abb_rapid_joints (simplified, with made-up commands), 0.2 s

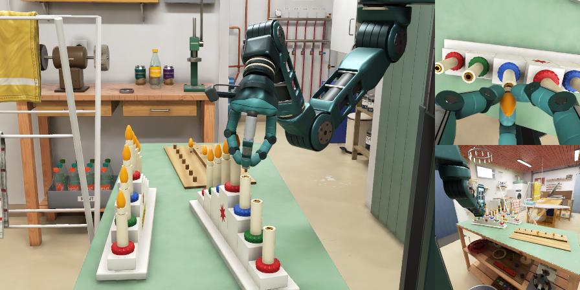R joints -50 50 100 24 -109 154, 395 428 209, 11 7 -99, 0 -100 -8, 9, tips 0 -12 151, 11 7 152, -11 7 152. Torso joints 601. Base. Camera 343 1350 479, 11 -96 -25, -99 -12 1
MoveAbsJ [-49.6,50.3,99.5,24.1,-108.6,153.9], v10, fine, tool0;
g_MoveTo 9.1;
Set_thumb [0.0,-12.3,151.1];
Set_index [11.4,6.6,151.8];
Set_middle [-11.3,6.5,151.9];
Set_torso [600.6];
Set_base [0.0,0.0,0.0];

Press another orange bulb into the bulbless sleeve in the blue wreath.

MoveAbsJ [-50.1,49.6,99.2,22.8,-108.4,153.0], v40, fine, tool0;
g_MoveTo 12.8;
Set_thumb [0.0,5.7,141.1];
Set_index [-17.6,-7.4,129.9];
Set_middle [18.7,-6.5,129.9];
